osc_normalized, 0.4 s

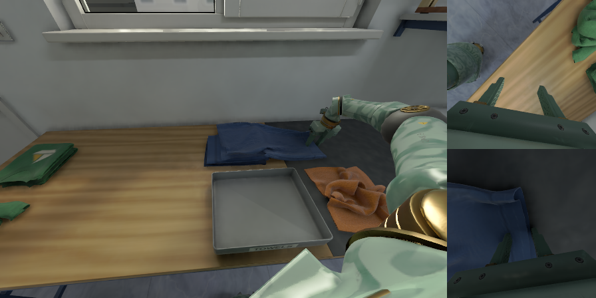R 430 -703 16, 12 4 -99, -43 -90 -9, 41. L 459 310 166, 18 2 -98, 98 13 18, 70. Base. Head -30 42. Camera 158 -41 490, 64 -37 -67, -50 -87 0

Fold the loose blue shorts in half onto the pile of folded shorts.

[0.017, 0.048, -0.002, -0.006, 0.000, 0.010, 0.61, 0.000, 0.000, 0.000, 0.000, 0.000, 0.000, -0.26, 0.000, 0.000, 0.000, 0.000, 0.000]
